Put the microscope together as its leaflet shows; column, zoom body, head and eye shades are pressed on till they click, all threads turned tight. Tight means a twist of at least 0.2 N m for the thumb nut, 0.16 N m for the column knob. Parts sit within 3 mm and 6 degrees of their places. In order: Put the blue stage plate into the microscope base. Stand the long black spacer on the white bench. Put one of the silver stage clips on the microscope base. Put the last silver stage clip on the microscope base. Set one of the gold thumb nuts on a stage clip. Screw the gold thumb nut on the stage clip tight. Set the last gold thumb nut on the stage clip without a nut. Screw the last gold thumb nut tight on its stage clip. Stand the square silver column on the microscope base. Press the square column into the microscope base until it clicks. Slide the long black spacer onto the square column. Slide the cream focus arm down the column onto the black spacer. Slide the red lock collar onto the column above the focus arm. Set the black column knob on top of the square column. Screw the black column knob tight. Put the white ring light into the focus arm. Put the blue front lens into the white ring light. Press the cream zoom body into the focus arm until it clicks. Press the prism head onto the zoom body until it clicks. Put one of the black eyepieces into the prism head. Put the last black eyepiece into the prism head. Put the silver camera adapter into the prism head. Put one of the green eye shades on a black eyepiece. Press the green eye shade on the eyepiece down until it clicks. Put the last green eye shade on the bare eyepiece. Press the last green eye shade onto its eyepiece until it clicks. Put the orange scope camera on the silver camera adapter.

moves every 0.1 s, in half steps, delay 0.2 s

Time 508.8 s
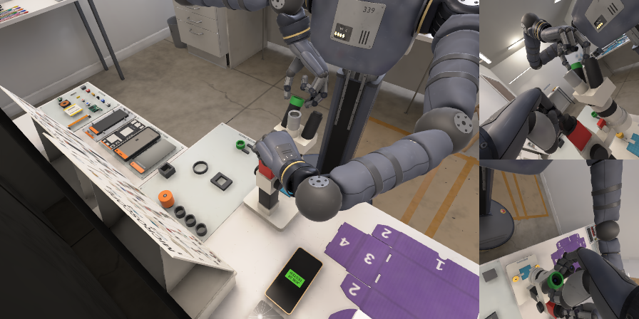C549 R528610392468592477593526474035t515521625i524571625m506571625r490540566l479539560e462565460 L509625360475581552521557421000t521456580i517450625m506456574r490460566l478461560e592602352

Rt500505500i500495500m500495500
Rt500502500i500499500m500499500
Rt501510497i499496499m500496498r500500498l500500499 Li498495501
Rt502519494i498492497m499492496r500500497l500500497
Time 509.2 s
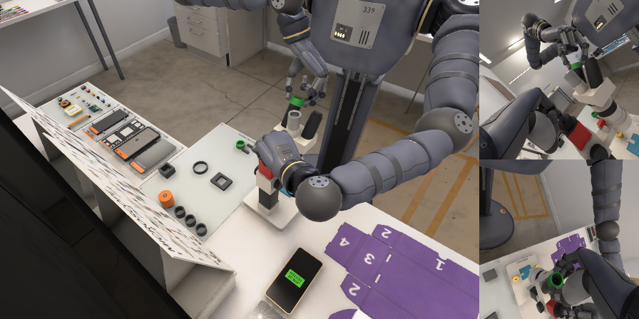C549 R528610392468592477593526474028t515524625i524566626m506567626r490540566l479539560e462565460 L509625360475581552521557421000t521456580i517450625m506456574r490460566l478461560e592602352

Rt502524492i498489496m499489495
Rr500500497l501500497
Ri498488497m500489496r500500497 Li499496500
Rl501501498
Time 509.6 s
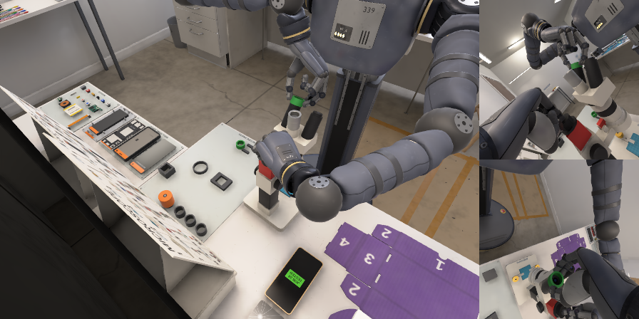C549 R528610392468592477593526474025t515526624i524566625m506566625r490540564l479539557e462565460 L509625360475581552521557421000t521456580i517449625m506456574r490460566l478461560e592602352

Rr500500497l500500498
R502500504
R504496505r499500497l500500498
R506492506
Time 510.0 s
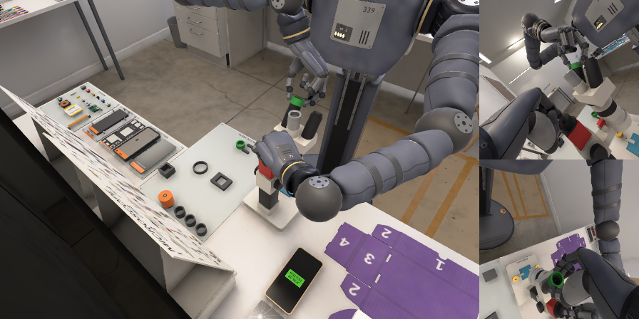C549 R528610392468592477593526474025t515527624i523566625m506566625r491540561l479540555e462565460 L509625360475582552521557421000t521456580i517450625m506456574r490460566l478461560e592602352

R506490506
R506492506r500501498l500501499
R504496505
hold
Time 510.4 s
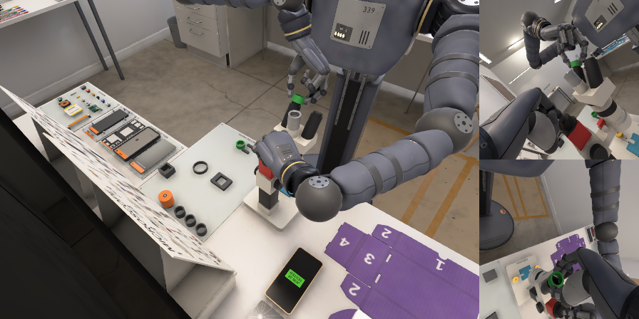C549 R529608393468592477593526474025t515527624i523566626m506566625r490540558l479540553e462564460 L509625360475582552521557421000t521456580i517450625m506456574r490460566l478461560e592602352

Rr500502499l500501499
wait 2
R495510497t503532488i498482494m500484494
R492518493t504538483i497479492m500481491
R494516494t504540482i497478492m499480491
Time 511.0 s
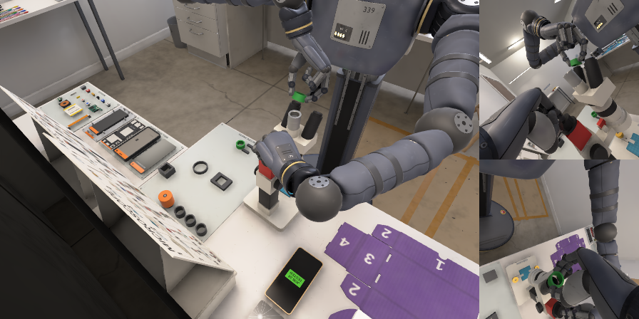C549 R529608393468592477593526474025t515527624i523566626m506566625r490542556l478542551e462564460 L509625360475582552521557421000t521456580i517450625m506456574r490460566l478461560e592602352

Rt503531488i498483494m499484493 Li499496500
Rt501511497i499494498m500494498
Rt501499500i500501500m501501500
Rt501498500i499503500m500502500
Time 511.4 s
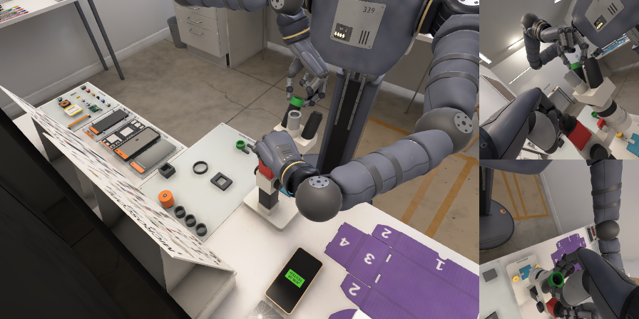C549 R528610392468592477593526474023t514527624i524565625m505566625r490543556l478542551e462566460 L509625360475582552521557421000t521456580i517450625m506456574r490460566l478461560e592602352

Rt500497500i500504500m500503500
Rt500497500i500504500m500504500
Rt500495500i500505500m500505500r500500503l501498502
Rt500497500r500499504l501498506
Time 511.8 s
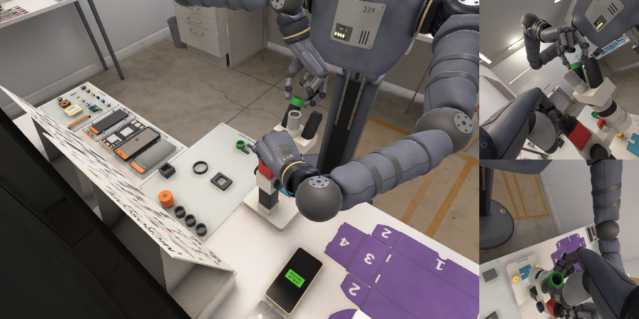C549 R528610392468592477593526474030t515524624i524568625m506568625r490543556l478542551e462566459 L509625360475582552521557421000t521456580i517450625m506456574r490460566l478461560e592602352

Rr500498507l500499504
Rr500499504l500499503
R502500504r500501503l500500502
R506492506r500500502
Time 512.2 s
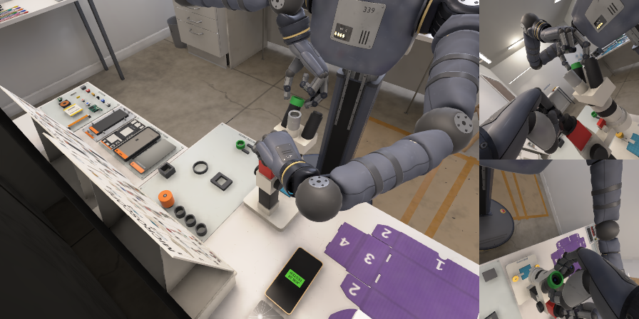C549 R528610392468592477593526474038t515520624i524573625m506573625r490541561l479540555e462566459 L509625360475581552521557421000t521456580i517450625m506456574r490460566l478461560e592602352

R508484510497500501500t501504500i500496500m500496500r500499503l501500503
R510486511491498504500t501512500i500488500m500488500
R509492508484496504500
R509498505480494507500t500504499i499498499m500498499e495500513
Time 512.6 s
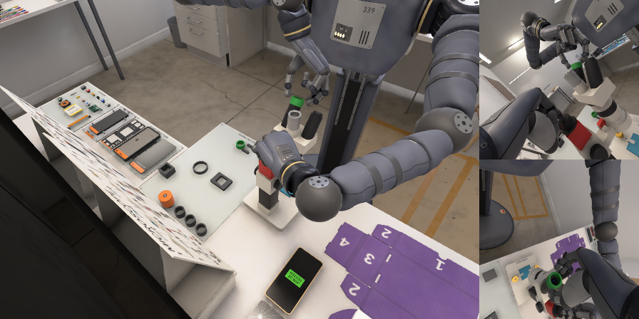C549 R529608393468592476593526473037t515520624i524572625m506572625r490541564l479539558e462565460 L509625360475581552521557421000t521456580i517450625m506456574r490460566l478461560e592602352

R507504504480494507500t501516495i498492497m500493496r500500498l500500498e495500513
Rt499500500i500498500m500499500r499500500l500500501e496504507
Rt501513496i499491498m500492498r500500499l500500499
R501502503500500500500t503522491i498487496m499488496r500500497l500500498
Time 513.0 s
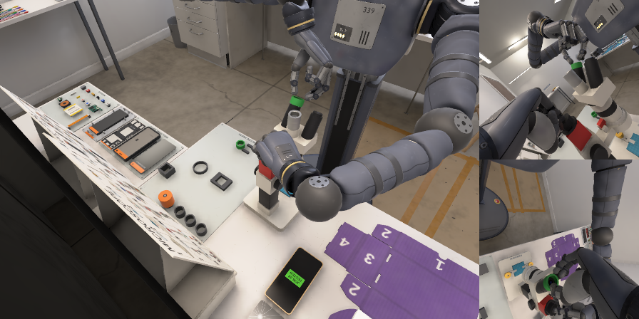C549 R530607393465586463593526473015t516532623i523563624m506563624r490540565l479539559e461563462 L509625360475582552521557421000t521456580i517450625m506456574r490460566l478461560e592602352

Rt500496502i501500501m500500501r500500501l500500501
Rt499491505i502503503m501501503
Rt499492505i501500502m501501504l500500502
Rt499500501i500496500
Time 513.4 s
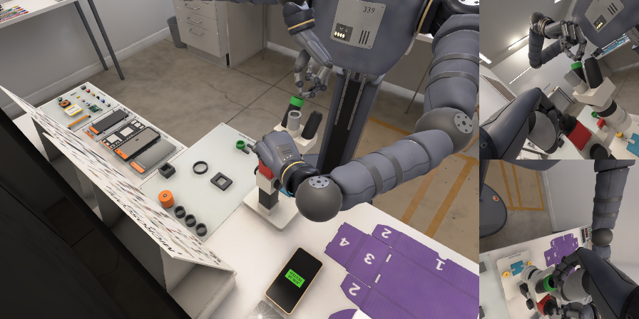C549 R530607393465586462593526473000t516545620i522555624m505553622r490540564l479539558e461563463 L509625360475581552521557421000t521456580i517450625m506456574r490460566l478461560e592602352

Rt500505500i500494500m500495500
Rt500506500i500495500m500495500
hold
Rt500505498i499496498m500496498
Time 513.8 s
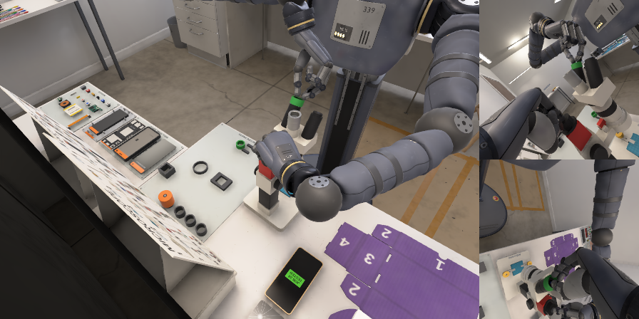C549 R530607394465586462593526473001t515538624i524554626m506554626r490540566l478539560e461563463 L509625360475581552521557421000t521456580i517450625m506456574r490460566l478461560e592602352

Rt502518492i497490496m499491494r500500498l501500498
Rt503524489i497488495m499488493r500500497
Rt502515494i498492497m499493496r500500497l501501497
Rt500506498i499497499m499497499r500500497
R502504501t500501499i499499500m498500500r500500497l501500497 L502506504
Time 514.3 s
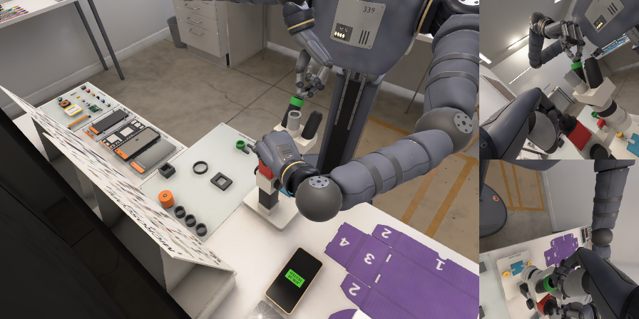C549 R530607394465586462593526473000t515543623i523550625m507549624r490540564l479539558e461563463 L509625360475581552521557421000t521456580i517450625m506456574r490460566l478461560e592602352

R501506498m499500500r500500497l500500498 L502508504
R498512496r500501498l500500498 L502516501i499498500
R494520494l500501499 L504526498
R489526491 L502530497
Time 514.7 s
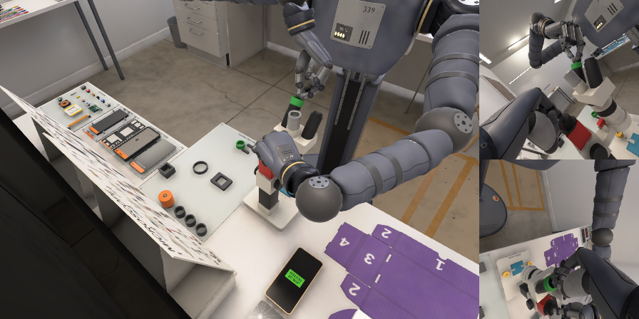C549 R530608393465586462593526473000t516542624i524551626m506550625r490540561l479540555e461563463 L509625360475581552521557421000t521456580i517449625m506456574r490460566l478461560e592602352

R482532487 L502534497
R479536485i501501500l500500501 L501534498i500502499
R474540480i501503500m500501501
R474540480
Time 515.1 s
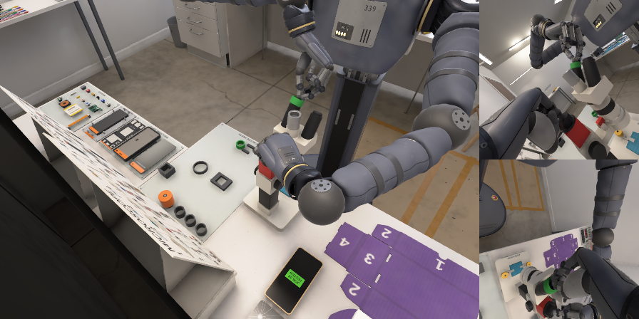C549 R531609393466585461593525474000t515540624i523547625m506548623r490541560l479541554e461565462 L510625359473581552521558421000t521456580i516445626m506456574r490460566l478461560e591602353

Rt501505498i502505502
Ri502506503 Li500504498
hold
Rt502505499 Li501505498
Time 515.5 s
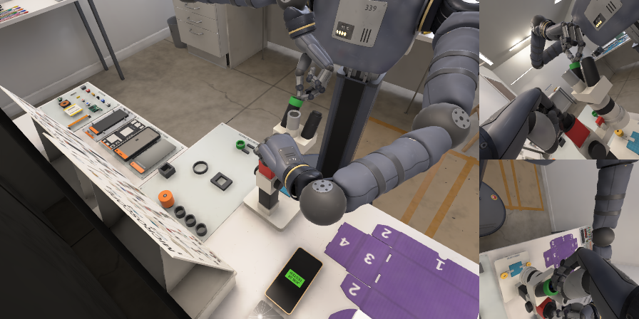C549 R531609393466585460593525474000t514538624i522544622m506546623r490541560l478540555e461566462 L510625359473581552521558421000t521456580i516445626m506456574r490460566l478461560e591602353

Rm500503502 Li501506498
R473534482t501505498i503508503
R478524487t501505498 L497530501i501507497
R485510494 L498526503
R491500499t501504499 L497520505i501508497
R496492502t501502499r500500501 L499514506i501509497
